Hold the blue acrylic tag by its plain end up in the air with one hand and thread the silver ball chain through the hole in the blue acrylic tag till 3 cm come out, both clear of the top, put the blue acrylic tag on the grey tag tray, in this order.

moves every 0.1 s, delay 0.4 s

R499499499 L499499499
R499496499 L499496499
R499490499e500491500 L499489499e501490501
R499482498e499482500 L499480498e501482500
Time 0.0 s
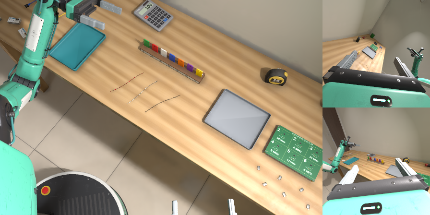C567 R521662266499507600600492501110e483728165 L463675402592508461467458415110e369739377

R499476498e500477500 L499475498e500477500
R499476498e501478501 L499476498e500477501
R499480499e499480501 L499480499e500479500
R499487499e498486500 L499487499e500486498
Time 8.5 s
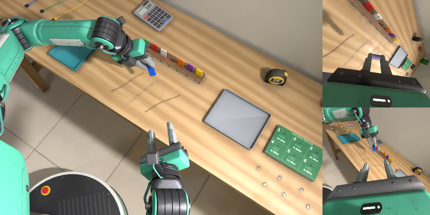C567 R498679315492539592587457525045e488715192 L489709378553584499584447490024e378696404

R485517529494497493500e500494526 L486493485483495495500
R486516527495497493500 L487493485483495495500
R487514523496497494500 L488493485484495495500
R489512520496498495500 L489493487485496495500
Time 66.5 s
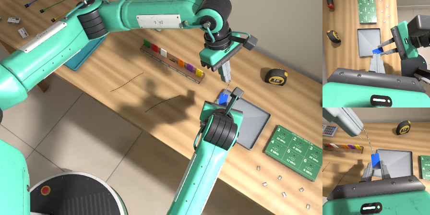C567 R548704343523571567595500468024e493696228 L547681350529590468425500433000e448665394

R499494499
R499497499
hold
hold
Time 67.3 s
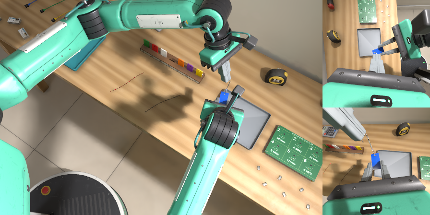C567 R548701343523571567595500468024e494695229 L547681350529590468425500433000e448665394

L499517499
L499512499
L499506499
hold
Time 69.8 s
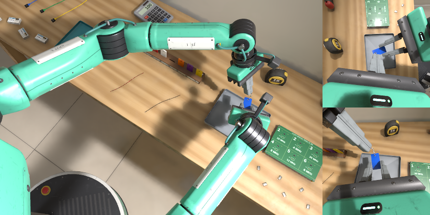C567 R570715344523571567595500468024e495683239 L570705352528590468425500434000e463671380

R494521479e498528483 L490524488499500499500
R493518481 L488523492499500498500
R493514485 L489521496498500498500
R495509489 L490519500
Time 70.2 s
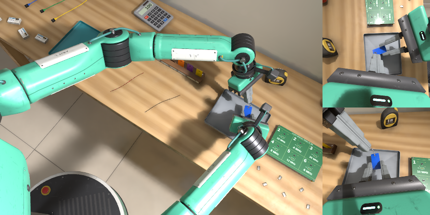C567 R574728342523571567595499468024e493683241 L573718350528590468425500434000e465676375

R497505493 L492516501498500499500
R498502495 L494513503498500498500
R498501497 L495511504498500498500
L497508503
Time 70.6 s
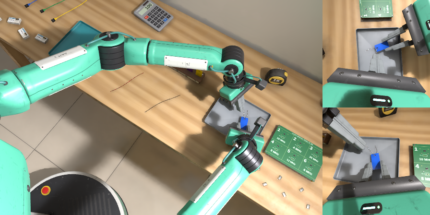C567 R572737334523571567595499468024e492695233 L569730347530589466425500434000e460683378

L498507501499500499500
L499504500
L499501500499500499500
R499501498 L499499499
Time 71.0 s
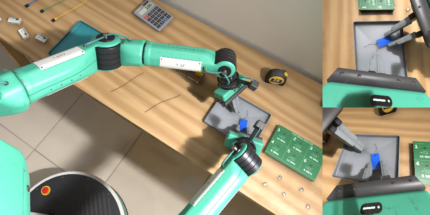C567 R572738333523570567595499468024e492697231 L567736348532587463425500434000e456687380

hold
hold
hold
R499500498
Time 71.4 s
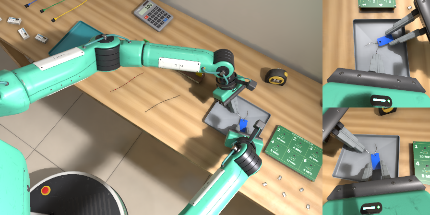C567 R572738333523570567595499468024e492697231 L566737349533586462425500434000e455688380

R499499498500500500516 L499498499501500500518
R499498498
hold
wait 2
L499498499
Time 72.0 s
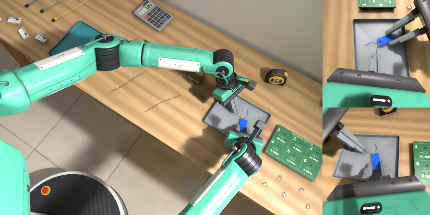C567 R572738333523570567595499468025e492697231 L566738349533586462425500434011e455688380

R498497499 L499497499
R497491495 L498490501
R497483491 L495482503
R496475486500500500500 L493473506
R494469483 L492466507
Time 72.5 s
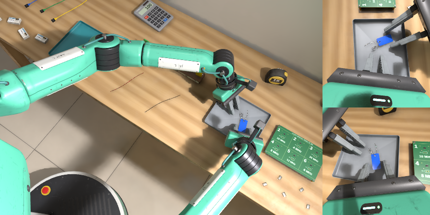C567 R572738333523571567595499468040e492697231 L566737349533587463425500434018e455688380

R492465480 L490460509
R492463477e505502480 L488457511
R492466477 L488459511
R493470480 L489465510
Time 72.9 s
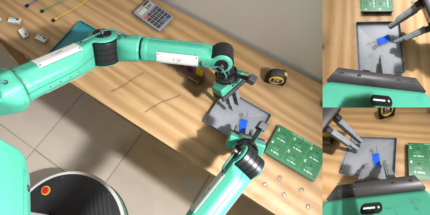C567 R570730329523571567595499468040e493699226 L565729351534587463425501434018e454686383

R494477483 L492473507
R496482488 L494480505
R497490493 L496489502
L498496500
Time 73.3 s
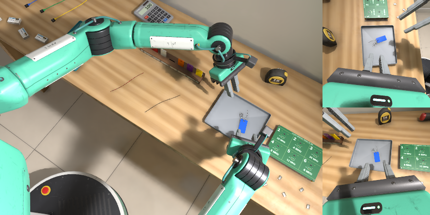C567 R567716320523571567595499468040e495700216 L560712356534587463425501434018e450679389

L499499499
hold
hold
hold
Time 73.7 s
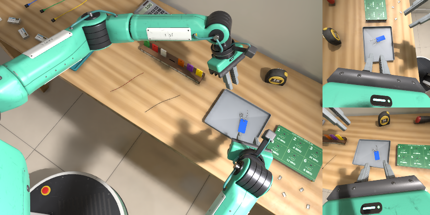C567 R566710317523571567595500468040e497700211 L558706358533587463425500434018e449675391

hold
hold
hold
hold
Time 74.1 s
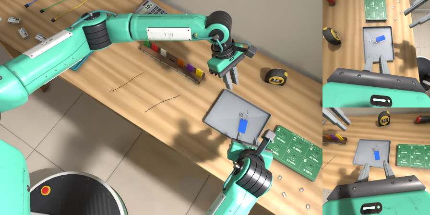C567 R566710317523571567595500468040e497700211 L558706358533587463425500434018e449675391

hold
hold
hold
hold
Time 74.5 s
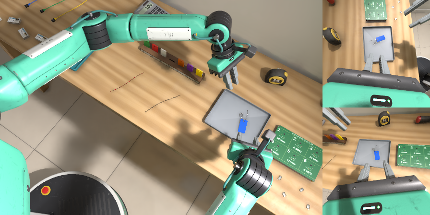C567 R566710317523571567595500468040e497700211 L558706358533587463425500434018e449675391

done
